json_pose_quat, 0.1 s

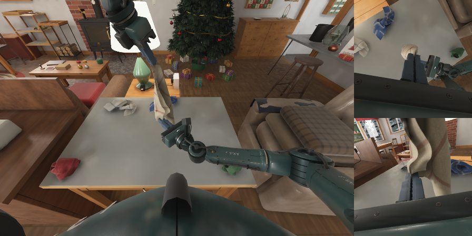R 501 66 914, 76 65 -3, 65 -76 1, 2. L 536 82 1157, 32 -32 -89, -70 -72 0, 2. Base. Head 0 45. Camera 110 0 1320, 71 0 -71, 0 -100 0
{"right": {"position": [0.501, 0.066, 0.914], "rotation": [0.240, -0.671, -0.253, -0.655], "gripper": 0.002}, "left": {"position": [0.536, 0.082, 1.157], "rotation": [0.090, 0.900, -0.367, 0.217], "gripper": 0.002}, "base": [0.000, 0.000, 0.000], "head": [-0.001, 0.786]}

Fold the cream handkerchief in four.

{"right": {"position": [0.491, 0.053, 0.917], "rotation": [0.282, -0.652, -0.297, -0.638], "gripper": 0.003}, "left": {"position": [0.532, 0.082, 1.155], "rotation": [0.067, 0.929, -0.305, 0.197], "gripper": 0.003}}
